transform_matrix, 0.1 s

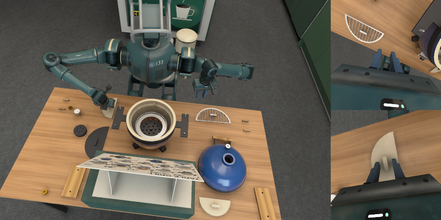R 246 -237 787, -37 0 -93, 1 100 0, 34. L 257 303 1001, 1 0 -100, 25 -97 1, 24. Base. Camera 961 133 1879, -56 -1 -83, -10 99 5
right matrix: -0.928 0.007 -0.372 0.246 0.007 1.000 0.001 -0.237 0.372 -0.002 -0.928 0.787; gripper: 0.034
left matrix: 0.967 0.253 0.014 0.257 0.254 -0.967 -0.005 0.303 0.013 0.008 -1.000 1.001; gripper: 0.024
base: 0.000 0.000 0.000

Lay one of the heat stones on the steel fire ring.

right matrix: -0.931 0.007 -0.365 0.246 0.005 1.000 0.006 -0.237 0.366 0.003 -0.931 0.787; gripper: 0.000
left matrix: 0.967 0.254 0.015 0.257 0.254 -0.967 -0.005 0.303 0.013 0.008 -1.000 1.002
